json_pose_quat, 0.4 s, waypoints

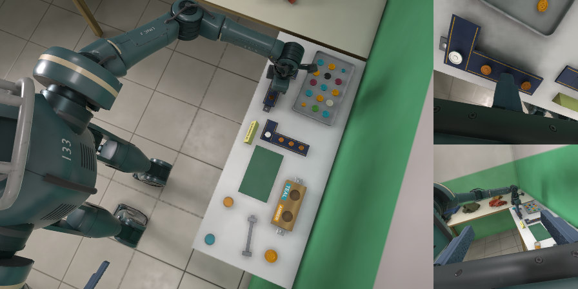R 337 -130 1173, 13 99 -8, 99 -13 -3, 110. L 470 531 850, -2 0 -100, 18 -98 -1, 0. Base. Camera 448 52 1847, -8 21 -97, 92 38 0
{"right": {"position": [0.337, -0.130, 1.173], "rotation": [0.456, -0.558, -0.477, -0.504], "gripper": 0.110}, "left": {"position": [0.470, 0.531, 0.850], "rotation": [0.002, -0.996, -0.092, 0.009], "gripper": 0.000}, "base": [0.000, 0.000, 0.000]}

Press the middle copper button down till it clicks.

{"right": {"position": [0.334, -0.134, 1.171], "rotation": [0.456, -0.556, -0.476, -0.506]}, "left": {"position": [0.465, 0.530, 0.820], "rotation": [0.002, -0.995, -0.093, 0.022]}}
